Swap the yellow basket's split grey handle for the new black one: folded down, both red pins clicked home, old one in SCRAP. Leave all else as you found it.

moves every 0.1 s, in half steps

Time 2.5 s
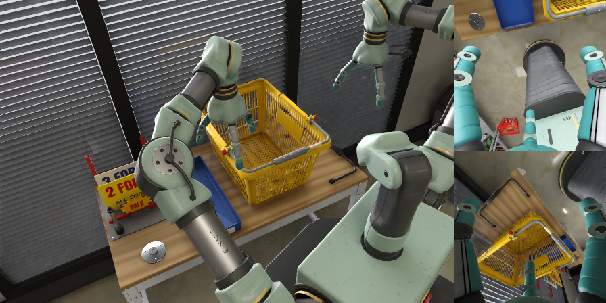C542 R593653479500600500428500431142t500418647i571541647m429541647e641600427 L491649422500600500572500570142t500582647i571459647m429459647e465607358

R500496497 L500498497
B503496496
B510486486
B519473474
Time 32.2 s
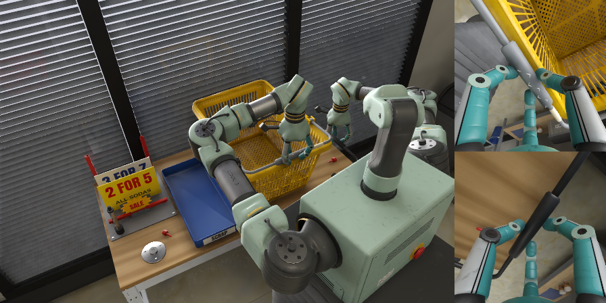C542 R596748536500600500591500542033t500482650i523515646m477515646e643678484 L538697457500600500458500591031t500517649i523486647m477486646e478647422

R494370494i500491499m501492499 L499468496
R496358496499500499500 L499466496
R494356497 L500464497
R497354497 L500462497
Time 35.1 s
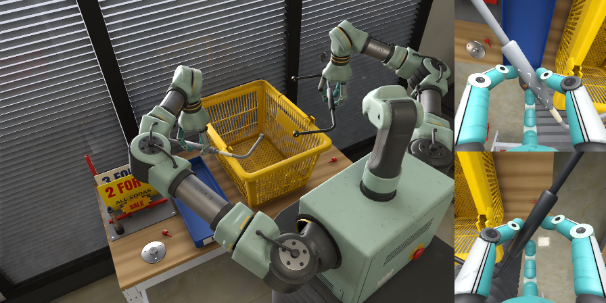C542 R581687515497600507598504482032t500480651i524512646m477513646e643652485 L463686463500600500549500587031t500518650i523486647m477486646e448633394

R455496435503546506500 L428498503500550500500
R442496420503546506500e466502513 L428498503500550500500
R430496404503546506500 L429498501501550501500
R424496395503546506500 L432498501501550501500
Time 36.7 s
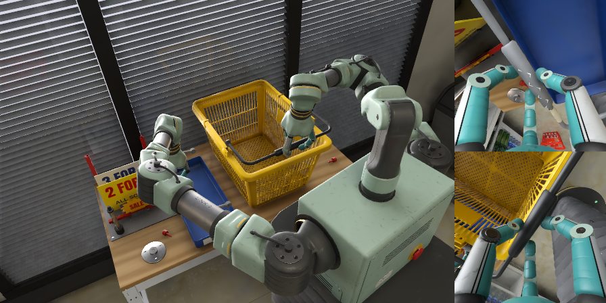C542 R538689457493598517541519411032t500480651i524512646m477513646e594648491 L438730466491599496590510542031t500518650i523486647m477486646e447657399

R501522499 L517582503497500511500
R501514499 L511550500498500507500
hold
hold
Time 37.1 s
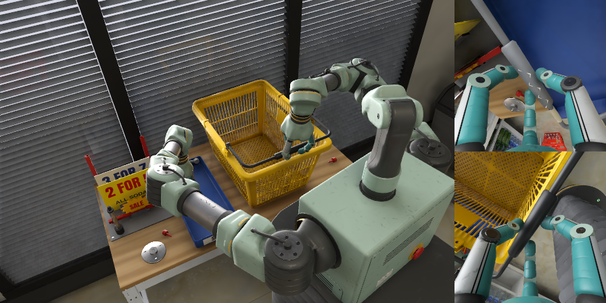C542 R538692457492598517540519410032t500480651i524512646m477513646e593651491 L439741467486599494589516542031t500518650i523486647m477486646e449663402

hold
hold
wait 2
R503498500 L503496497
L504496499
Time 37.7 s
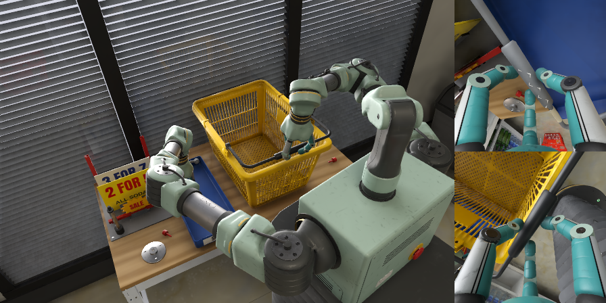C542 R538692457492598517540519410032t500480651i524512646m477513646e593651491 L440741467486599494590515542031t500518650i523486647m477486646e449663402

hold
hold
hold
hold
R501498499501500499500 L501518496499500501500
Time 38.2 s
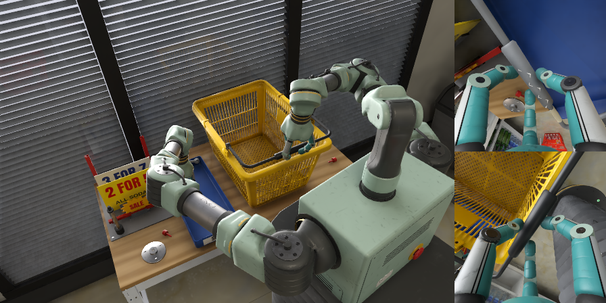C542 R538692457492598517540519410032t500480651i524512646m477513646e594651491 L440741467486599494589516542031t500518650i523486647m477486646e450663402

R503500497 L501540496e514540512
R501502496503502500500 L501560496497500503500
R501504496 L503562497
R500508497 L504556499499500504500
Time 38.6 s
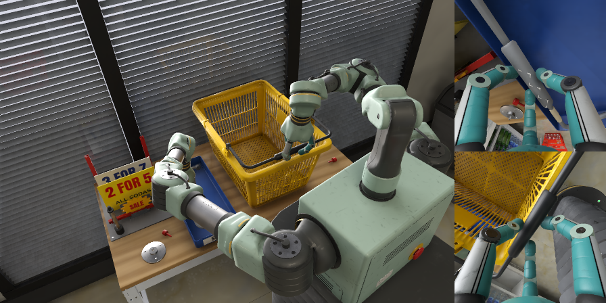C542 R538693457492598518539520410032t500480651i524512646m477513646e593651491 L440751467484599493589517542031t500518650i523486647m477486646e452670403

R501510499 L503544497499500504500
R501510499 L504538499498502507500
R503508497 L504534496i500501500m500501501
R500506497 L501524496499500504500m501502501
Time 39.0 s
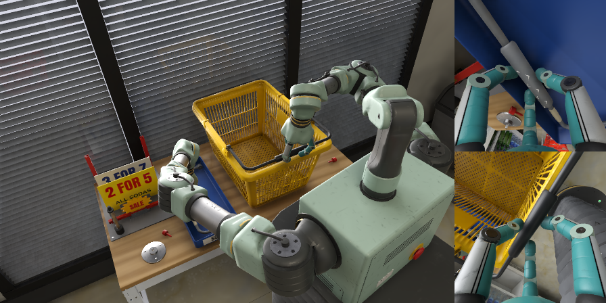C542 R538695457492598518539520410032t500480651i524512646m477513646e593653491 L440758467481598492589520541032t500517649i523485647m477485647e454674405

R500502497
Li500504499m502506500
Lt500492497i499505499m502510499
Lm503511498
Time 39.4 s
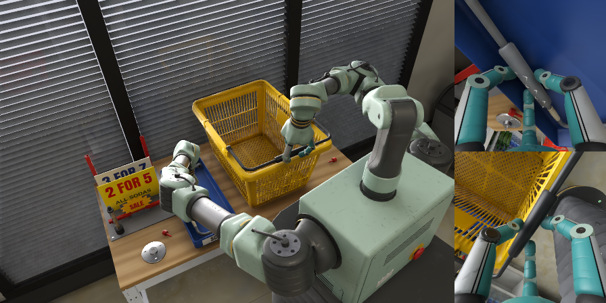C542 R538695457492598518539520410032t500480651i524512646m477513646e593653491 L440758467481598492589521541032t500515649i523483647m477484648e455675405

hold
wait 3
R499496496
hold
hold
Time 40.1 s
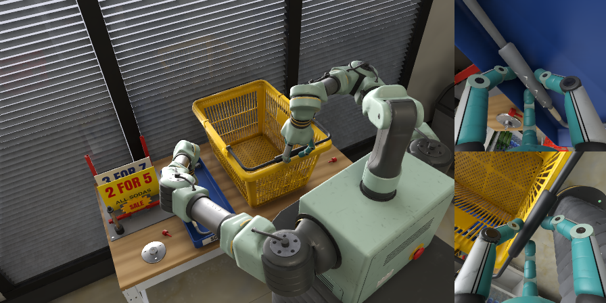C542 R538695457492598518539520410032t500480651i524512646m477513646e593653491 L440758467481598492589521541031t500515649i523483647m477484648e455675405

hold
hold
R501502499 Lt500496498i500502499m500501499
R501506499 Lt500501500i501500500m501500500
R501510499 Lt500502500i501499500m499499500
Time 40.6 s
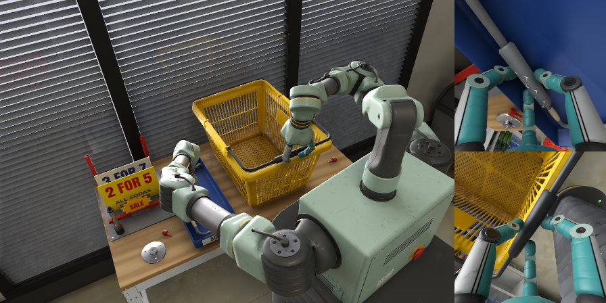C542 R538696457492598518539520410032t500480651i524512646m477513646e593653491 L440758467481598492589521541032t500516648i523483647m477483648e455675405

R499510499 Lt500503500i503498500m497500500
R499512499 Lt500504500i504498500m496499500
R500510497 Lt500510500i507497500m493498500
R500506497 Lt500514499i508498500m494499499
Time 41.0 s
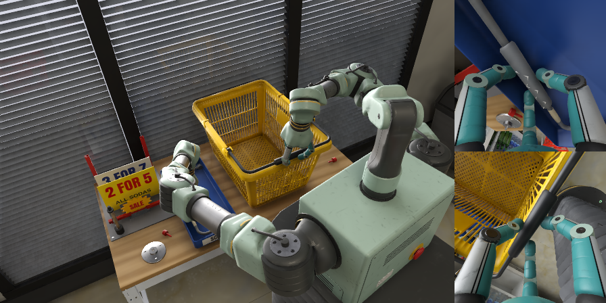C542 R538698457492598518539520410032t500480651i524512646m477513646e593655491 L440758467481598492589521541039t500520647i526483647m473483648e455675405

Lt500513499i508498500m495500499
Lt500511499
Lt500502500i497502500m504503499
Lt500499501m505502500
